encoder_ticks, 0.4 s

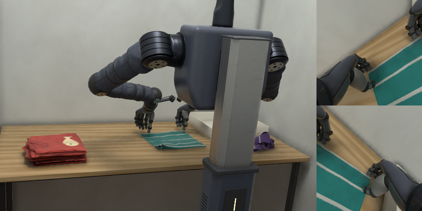R joints 48 33 -74 89 25 -55 58, 584 -115 41, 1 4 -100, 99 15 2, 36, tips 15 21 124, 21 72 125, 4 72 125, -13 73 122, -28 75 109. L joints 56 28 -88 92 20 -67 85, 561 77 42, 2 -3 -100, -100 -8 -2, 36, tips 15 -21 124, 21 -72 125, 4 -72 126, -12 -73 121, -27 -75 110. Torso joints 759. Base. Camera -1134 630 610, 91 -32 -24, -32 -95 7
2598,2427,1202,3064,2336,1422,2709,36,15,21,124,21,72,125,4,72,125,-13,73,122,-28,75,109,2685,2364,1045,3095,2278,1282,3010,36,15,-21,124,21,-72,125,4,-72,126,-12,-73,121,-27,-75,110,759,0,0,2048

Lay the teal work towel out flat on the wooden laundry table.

2577,2411,1200,3027,2313,1452,2712,36,15,21,124,21,72,125,4,72,125,-13,73,122,-28,75,109,2662,2349,1041,3055,2255,1311,3015,36,15,-21,125,21,-72,126,4,-72,125,-12,-73,122,-27,-75,110,759,0,0,2048
